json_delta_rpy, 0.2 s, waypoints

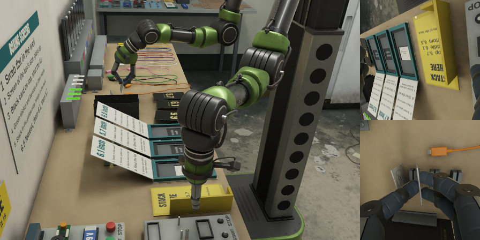R 598 -111 887, 16 -11 -98, -99 -8 -15, 0, tips 0 -8 145, 12 6 146, -12 7 146. L 416 585 942, -24 -60 -77, 29 71 -64, 126, tips 0 75 145, 12 -74 147, -12 -74 147. Base. Camera 590 1213 1463, -15 -85 -50, -99 15 5

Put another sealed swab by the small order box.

{"right": {"position": {"x": -12.8, "y": 8.5, "z": 22.2}, "rotation": {"roll": 11.1, "pitch": 3.4, "yaw": -7.2}, "thumb": {"thumb_x": 0.0, "thumb_y": 7.0, "thumb_z": -2.9}, "index": {"index_x": 0.0, "index_y": -5.6, "index_z": -2.2}, "middle": {"middle_x": 0.0, "middle_y": -5.6, "middle_z": -2.1}}, "left": {"position": {"x": 0.1, "y": -0.1, "z": 0.0}, "rotation": {"roll": -0.1, "pitch": 0.0, "yaw": 0.0}}}
